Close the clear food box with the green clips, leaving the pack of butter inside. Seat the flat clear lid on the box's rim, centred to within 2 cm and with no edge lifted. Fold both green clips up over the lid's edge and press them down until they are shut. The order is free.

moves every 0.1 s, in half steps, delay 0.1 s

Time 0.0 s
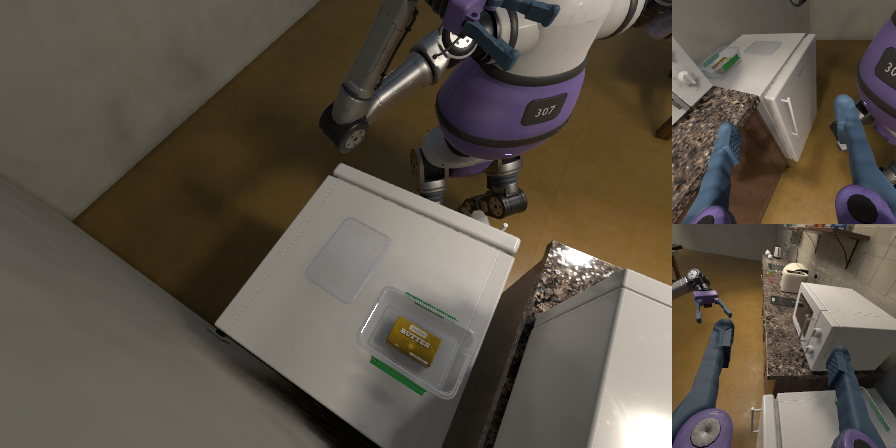C560 R565575367575518436434509426100e491637395 L670631359408539501500496600100e746646425

hold
R486518480506514499500
R464544448513534500500
R447560432520546499500
R443566432522550500500
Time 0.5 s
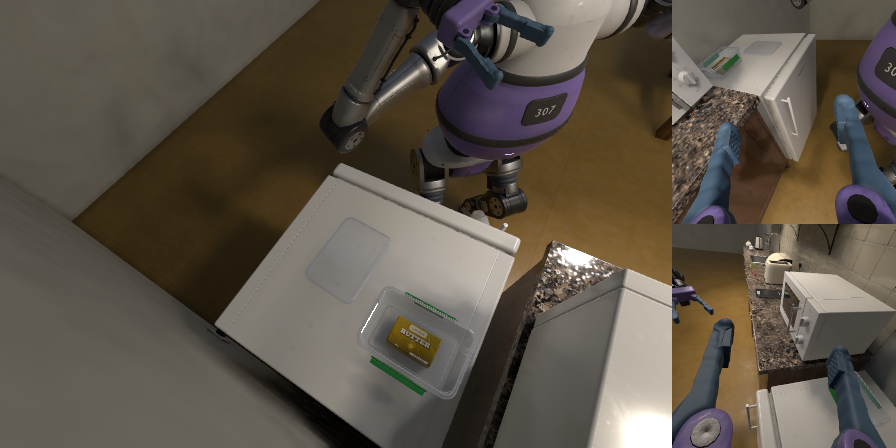C560 R560581359563523426422514438100e490640396 L670631359408539501500496600100e746646425

R440570435521550501500
R438572441521550501500
R434574445521550501500
R434574450521550501500
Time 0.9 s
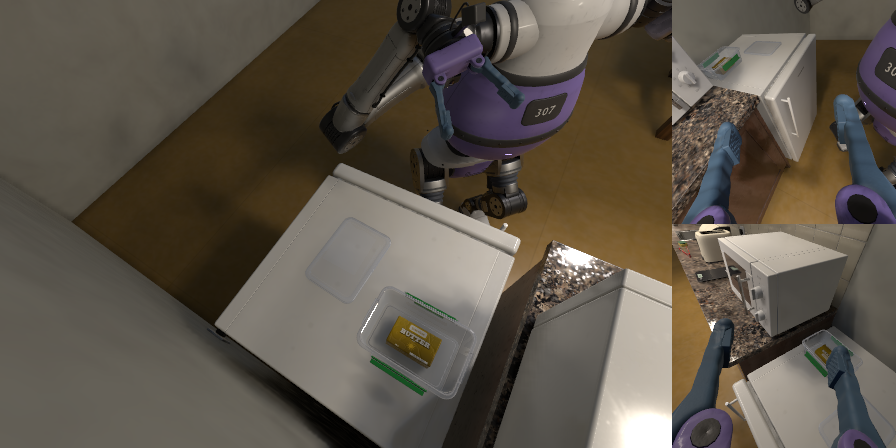C560 R547596346533536413406521473100e490645401 L670631359408539501500496600100e746646425

R434576454521548501500
R433578457521546501500
R431580462518546500500
R431580467518546500500e487498528
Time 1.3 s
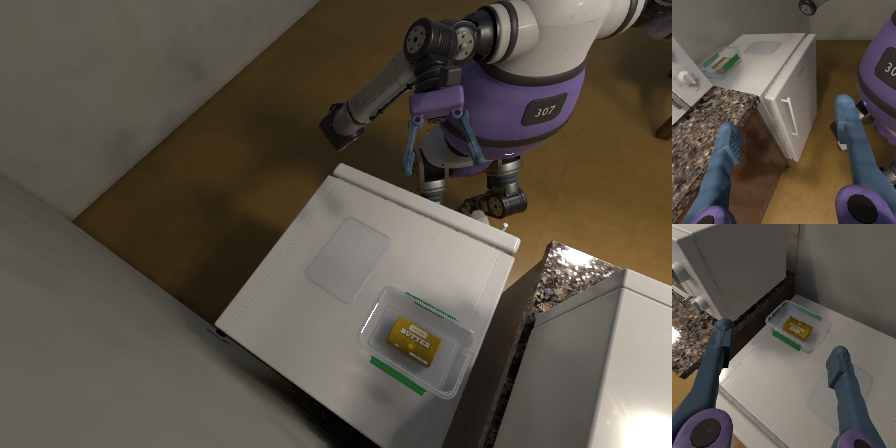C560 R533613336502549413403522510100e488649406 L670631359408539501500496600100e746646425

R430580469519546502500e479484530
R429580472519544502500e474470530
R429582476518542500500e474462530
R431582480518542500500e475452523
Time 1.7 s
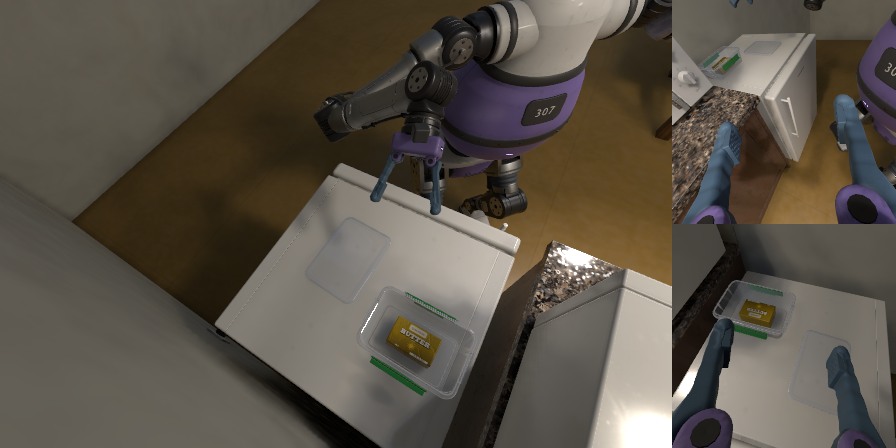C560 R517631329474560425412518545100e485647412 L670631359408539501500496600100e746647425

R430580483518540500500e482454513
R430580485516538501500e484448508
R431582486515538499500e488450499
R431580491515538499500e498472487
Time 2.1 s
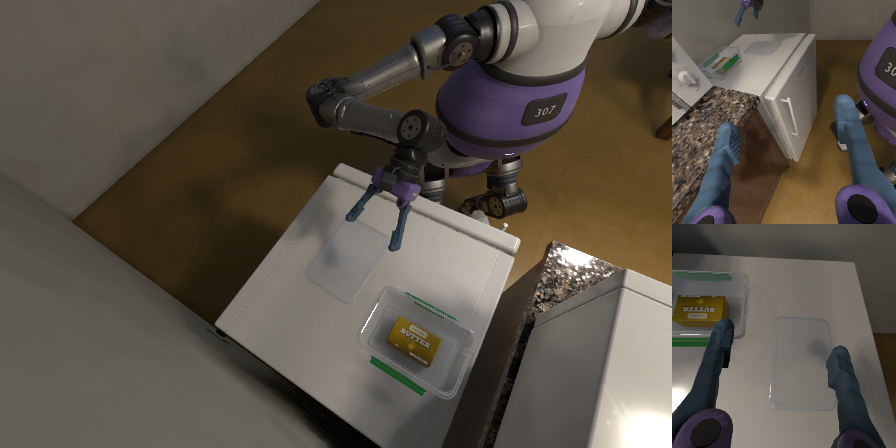C560 R502649325454569444430510570100e480637416 L670631359408539501500496600100e746646425

R432580493515538499500e508510480
R432582493515536499500e513524476
R451560495512526501500e509516482
R479524499
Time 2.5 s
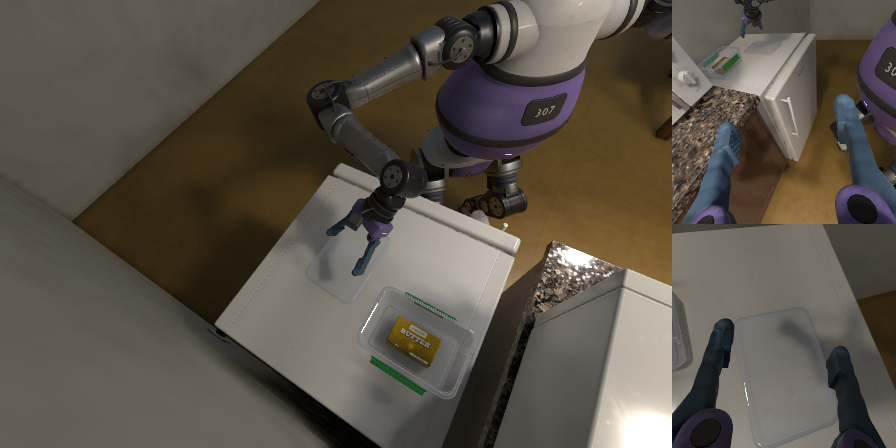C560 R487667323441574467452501588100e481636412 L670631359408539501500496600100e746647425

R498502501
hold
hold
R494518496
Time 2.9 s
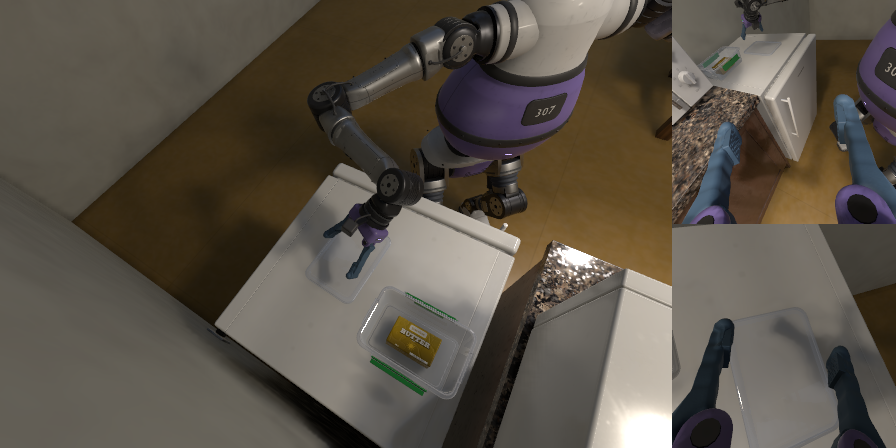C560 R486668323440574469454500589100e482637411 L670631359408539501500496600100e746647425

R480546492
R474564488
R474564488
R483554493
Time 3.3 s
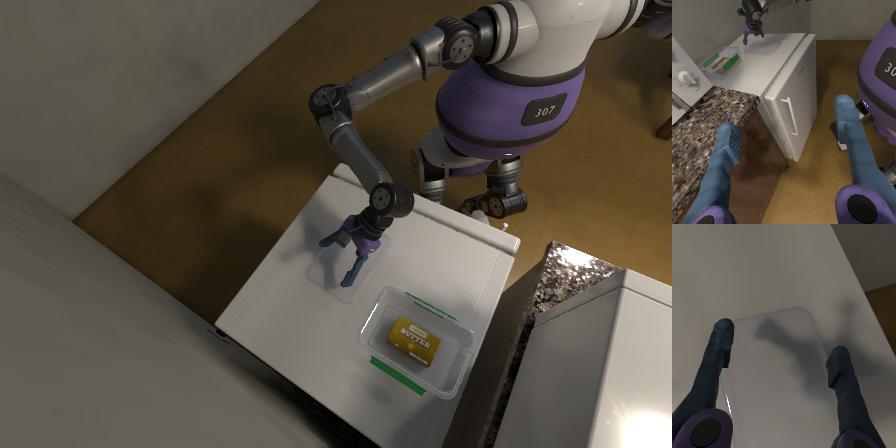C560 R481678321440574469454500589100e482639412 L670631359408539501500496600100e746647425

R494542496
R487526504500492500500
R470510512500480500500
R464510513500470500500
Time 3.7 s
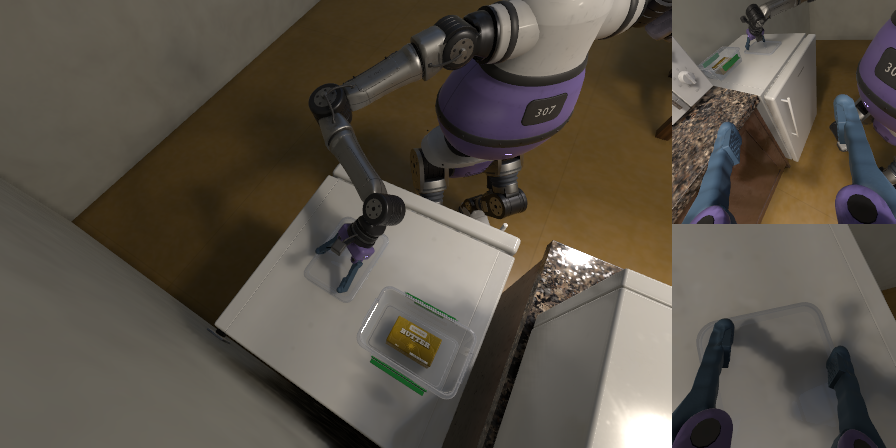C560 R478685321441574466450500587100e482640413 L670631359408539501500496600100e746646424

R467510505502466499500e493310495
R471510499502466499500e515342484
R459510498502466499500e516400497
R459510493502464499500
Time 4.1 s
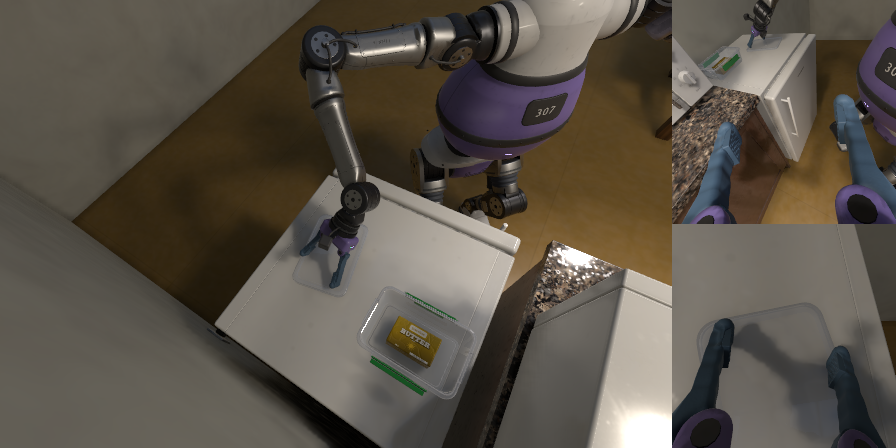C560 R470685322451573453430500572100e480606414 L670631359408539501500496600100e746647425

R459510489502464499500
R462510485502464499500
R462512485502462499500
R461512488500462500500e518472473
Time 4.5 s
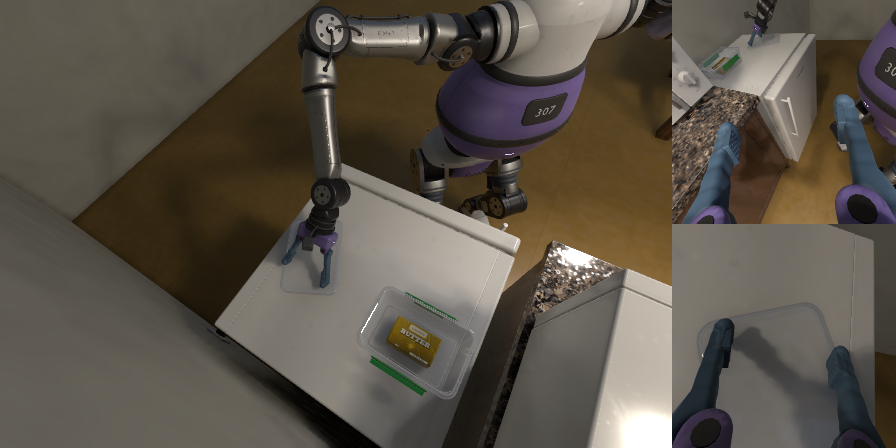C560 R462685319466574442414500550100e482596415 L670631359408539501500497600100e746647425

R460510490500464500500e539458442
R462510490500464500500e557462415
R464510490498464501500e548488424
R471510499500466500500e524512453
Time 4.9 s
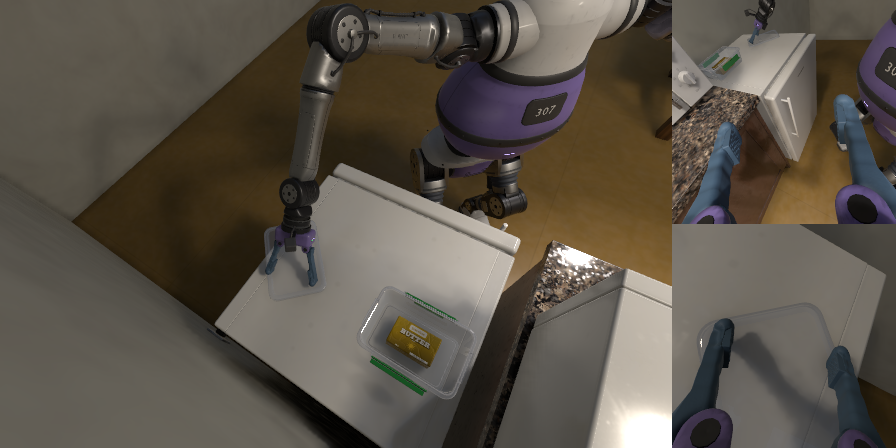C560 R454685316483573434403500525100e490587403 L670631359408539501500497600100e746647425

R481510502502478499500e506516480
Re499510494
R498510501
hold
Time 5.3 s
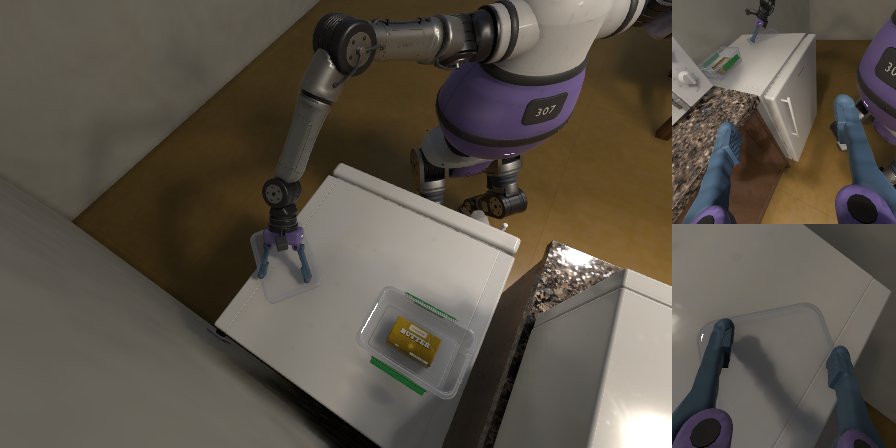C560 R451685316492573432401500512100e494589396 L670631359408539501500497600100e746646425

R498506501
R498488501
R499468498499502503500
R501456488495506509500
R502460481492510515500
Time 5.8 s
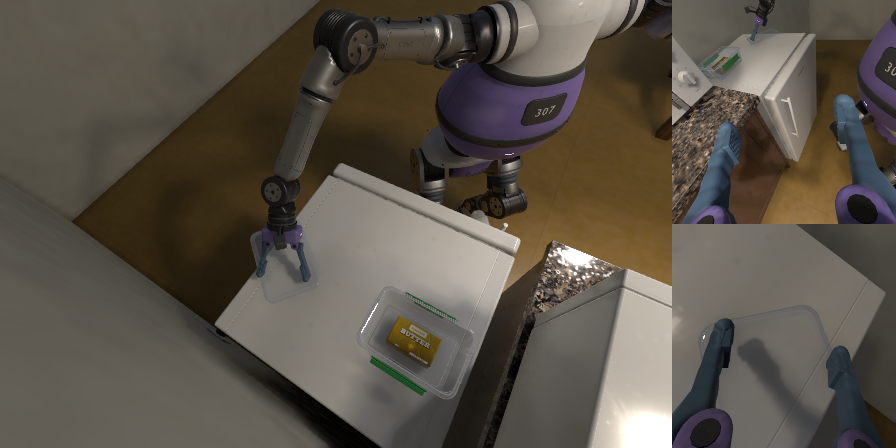C560 R451682316491573432401499512100e495586397 L670631359408539501500496600100e746646425

R500464476489512519500
R501470479491512518500
R503480488
R504492494499502503500
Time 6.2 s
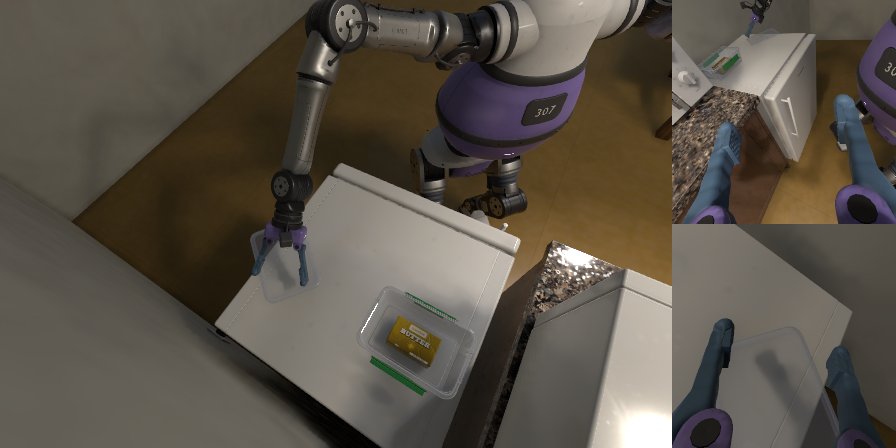C560 R451674312477567429403488521100e488586408 L670631359408539501500496600100e746646425

hold
hold
hold
hold
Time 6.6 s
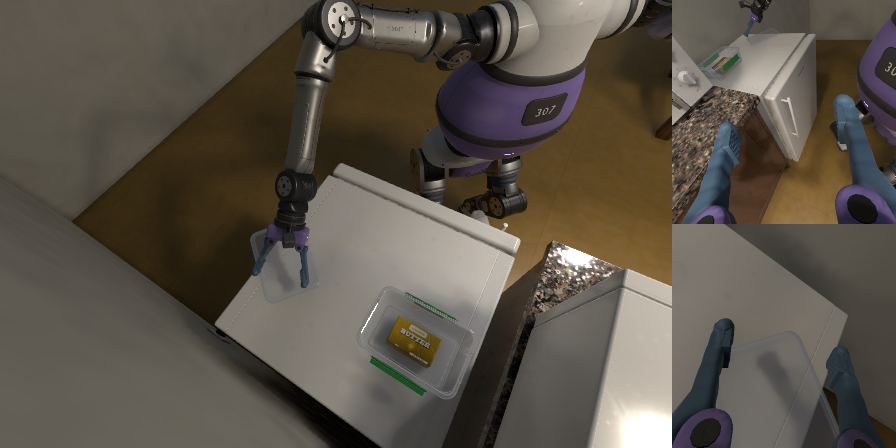C560 R451673311475566429403487522100e487587409 L670631359408539501500496600100e746646425

R499500498497500499500
R497496490495502498500
R494490478492508497500
R493482466489514492500e486532507
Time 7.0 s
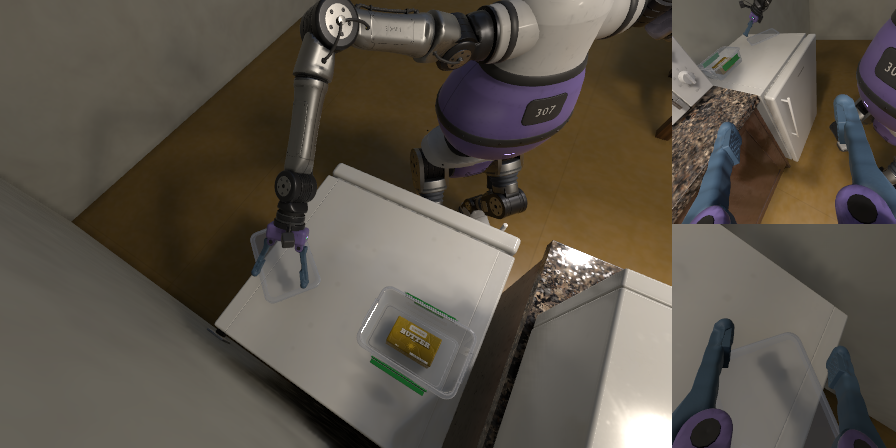C560 R451672310475565428403488523100e486588411 L670631359408539501500496600100e746646425

R489476459487518486500e483544506
R485474459484522481500e476562514
R482474462485524474500e473580517
R481478469487524464500e478586515
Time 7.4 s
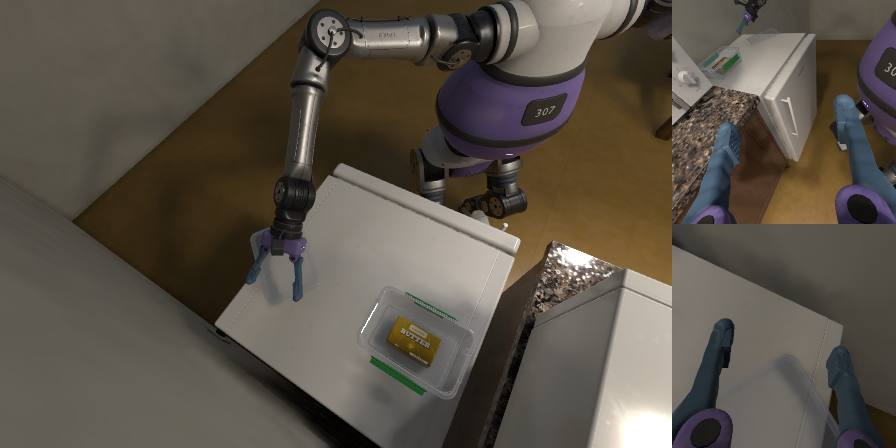C560 R449668302471561426407500536100e482598413 L670631359408539501500496600100e746646424

R486488480489520454500e485590510
R495496489488514448500e490594511
R504502498489506445500e497592508
R513502500487498444500e505588506
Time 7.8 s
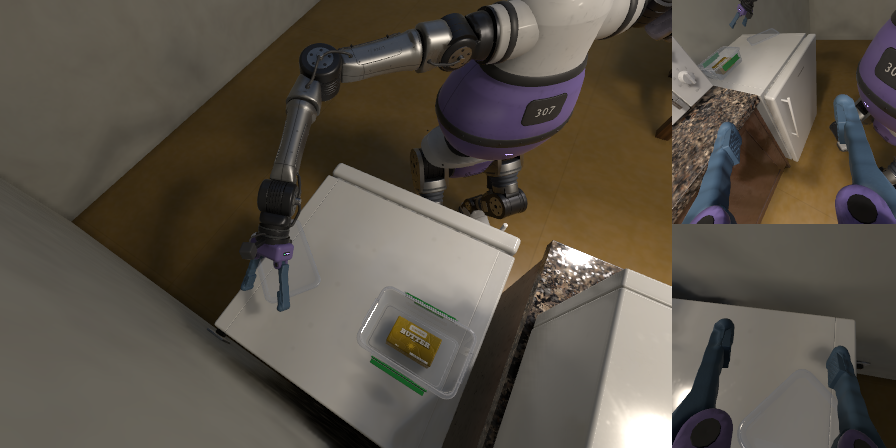C560 R446665298481563424419533548100e478618416 L670631359408539501500496600100e746647424

R518504505483494446500e509584500
R520502506481492451500e512574497
R519500507484490461500e514558498
R516498506484490472500
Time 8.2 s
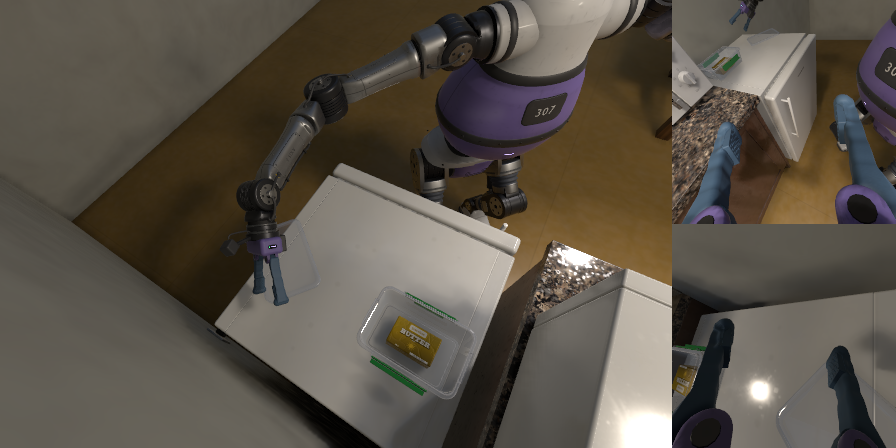C560 R450665298508556417438568540100e480636416 L670631359408539501500496600100e746646425

R511498504490494483500
hold
R500498500499500498500
hold
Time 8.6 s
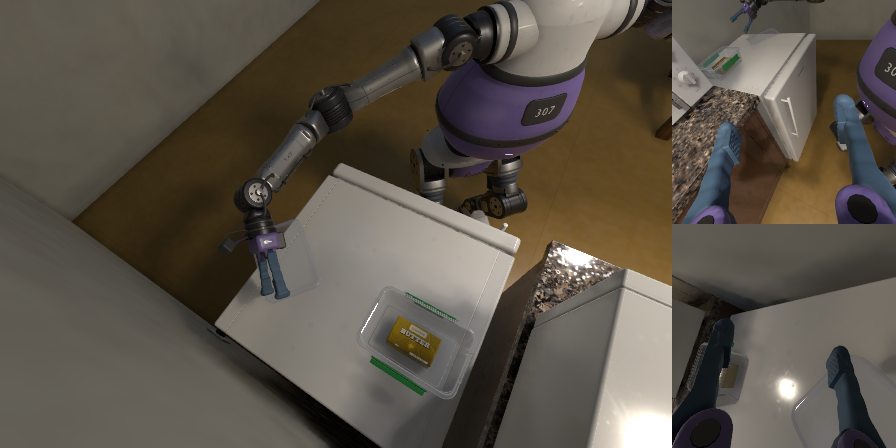C560 R452665299520547414447579531100e482642416 L670631359408539501500496600100e746647424

hold
R496504529497500495460e500520527
R488506559492500488460e500540551
R483508575491502486460
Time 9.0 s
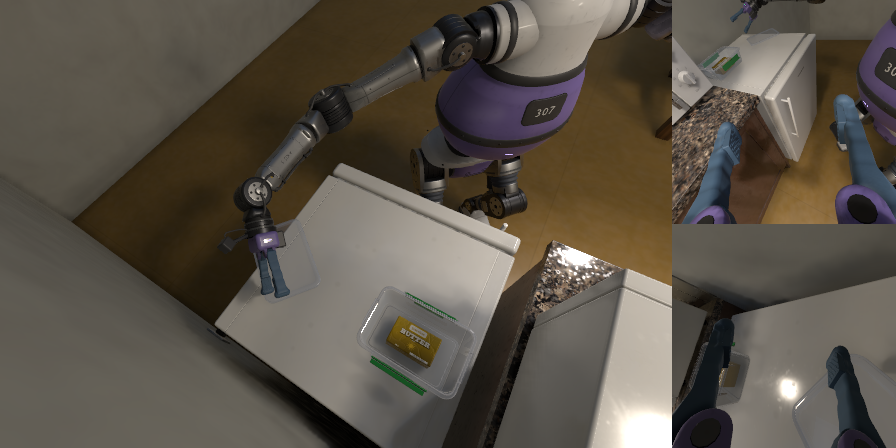C560 R452665302521546414449581531099e482644418 L670631359408539501500496600100e746646424

R482506586490502485460
R480506598489500481482
R477506604486500480500
R477506604486500480500
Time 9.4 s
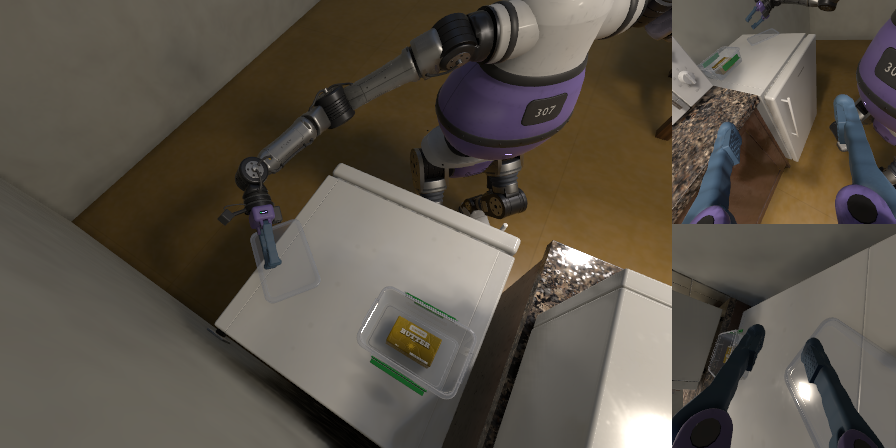C560 R448666320525536410460588525042e483654433 L670631359408539501500496600100e746646425

R479508603488500479500
R479508601488502479500
R479510601488502479500
R480518596486500480500
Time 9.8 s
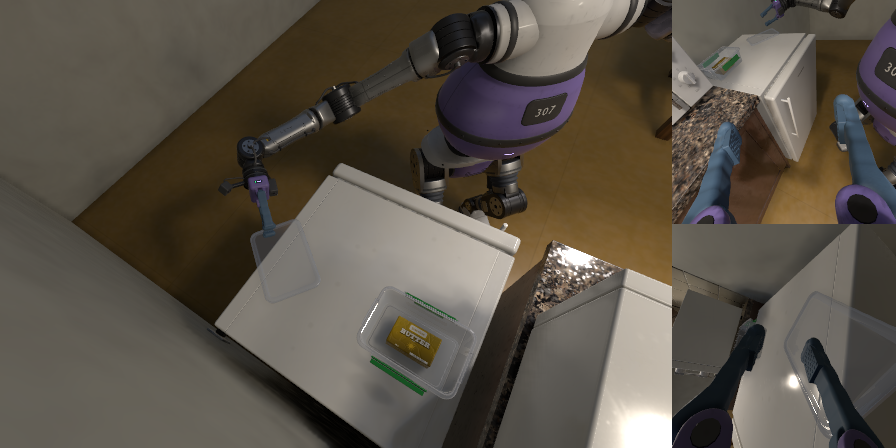C560 R443667343528523407474595516042e488663446 L670631359408539501500496600100e746646425

R483546577484500476500
R489574552483500475500
R496584520486500476500
R503574492489502481500
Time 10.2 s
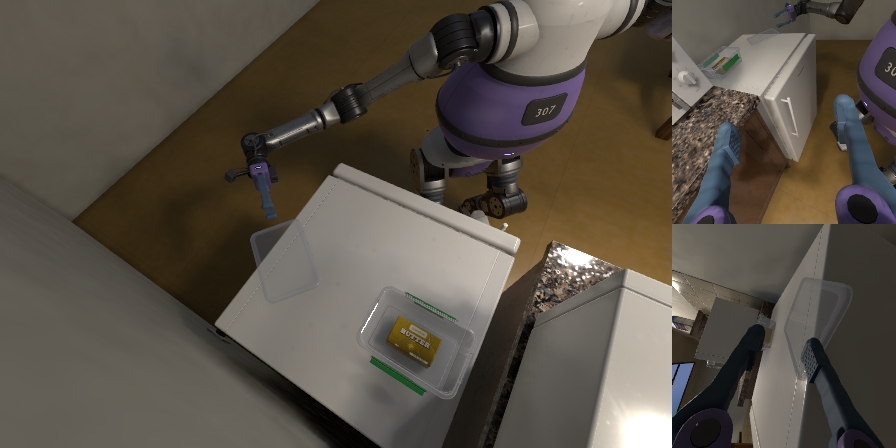C560 R439677360530508405491599505042e493670451 L670631359408539501500496600100e746646425

R510542466493500490500
R514512456e506510466
R509500469
hold
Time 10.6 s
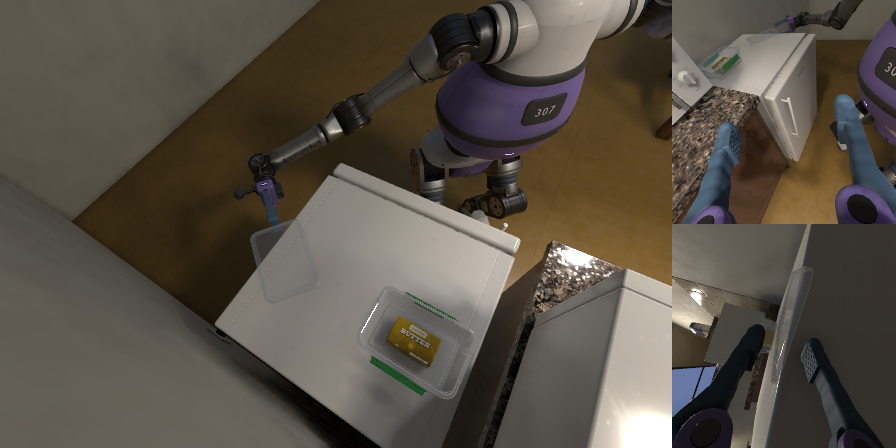C560 R441687355530499405500600499042e495673442 L670631359408539501500496600100e746647425

R500500500
hold
R502500499
R502500495
R503500492
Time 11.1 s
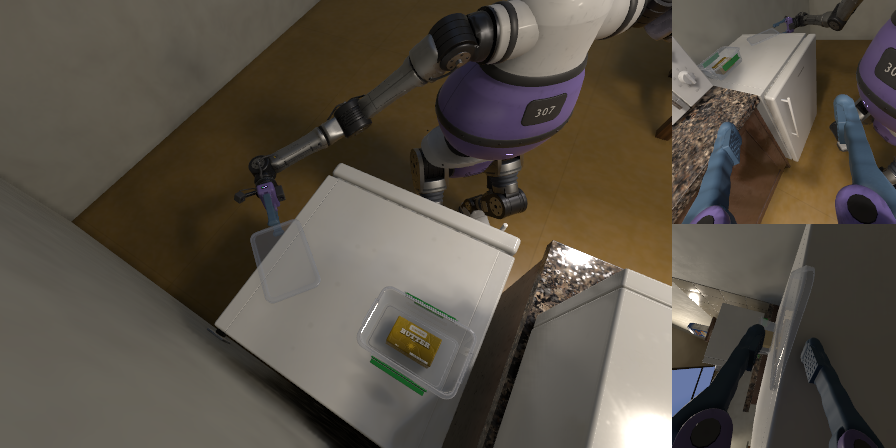C560 R441687353530500405500600500042e495673441 L670631359408539501500496600100e746647424

R501500493
R501500497
hold
R500500500500500500460
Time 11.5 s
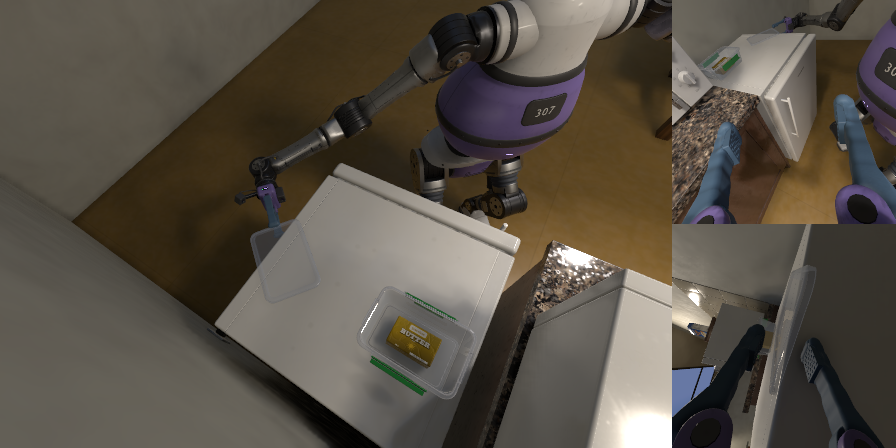C560 R442687352530500405500600500042e495673441 L670631359408539501500496600100e746647424

R500500500500500500460
R500500500500500500460
hold
R500502500500500500475
hold
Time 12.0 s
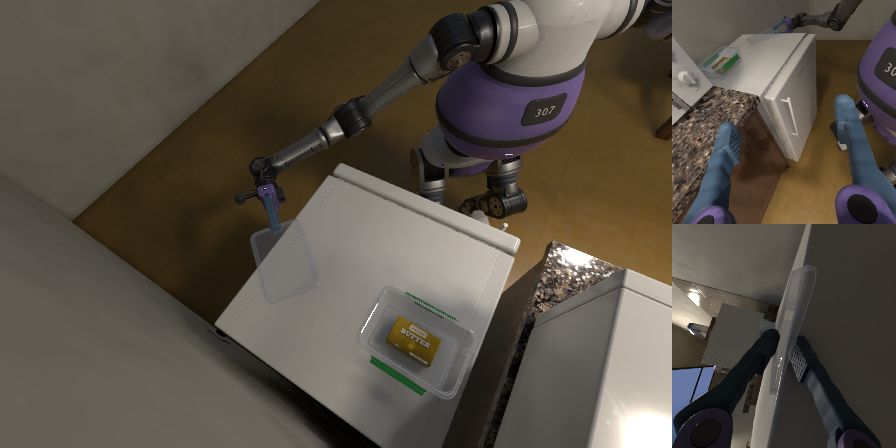C560 R442687352530500405500600500002e495673441 L670631359408539501500496600100e746647424

R500492500
R500458500
R504426498
R515412486500494500500
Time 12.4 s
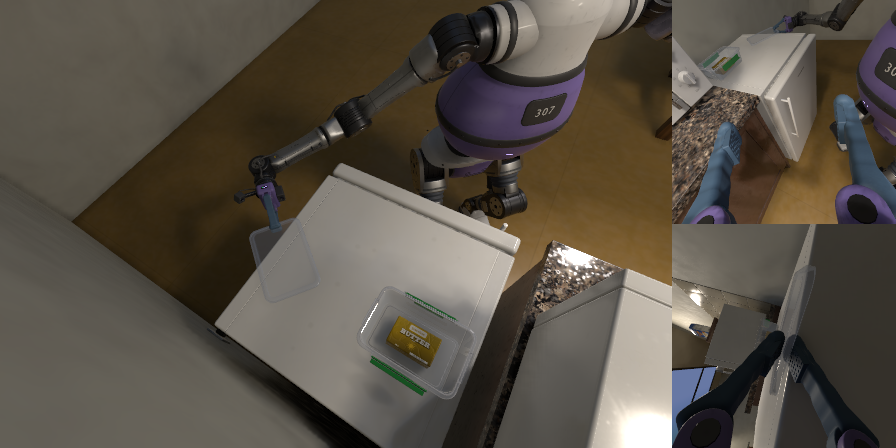C560 R442683352530500405500600500001e495673442 L670631359408539501500496600100e746647424

R528414471500490500500
R534422455500486500500
R538430444499484498500
R539444433499484498500e483478451
